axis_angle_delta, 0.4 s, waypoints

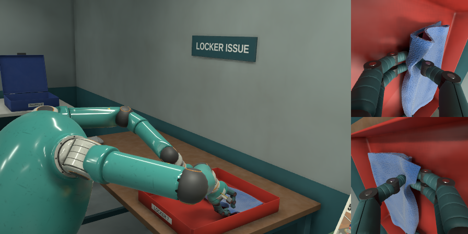R 609 -299 834, 65 1 -76, -76 1 -65, 5, tips 0 -14 144, 12 7 145, -12 8 146. L 606 -99 834, 65 0 -76, 76 0 65, 10, tips 0 17 146, 12 -9 146, -12 -10 146. Base. Camera -258 -1168 1472, 55 80 -23, 83 -56 3

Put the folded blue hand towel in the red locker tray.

right position: 0.0 0.0 0.0; rotation: -0.19 0.97 0.17 0.1; gripper: 2.4; thumb: 0.0 -0.8 0.1; index: 0.0 1.3 0.2; middle: 0.0 1.2 0.1
left position: 0.0 0.0 0.0; rotation: 0.20 0.64 -0.74 0.1; gripper: 2.5; thumb: 0.0 0.4 0.0; index: 0.0 -1.1 0.1; middle: 0.0 -1.1 0.0
base: 0.0 0.0 0.0
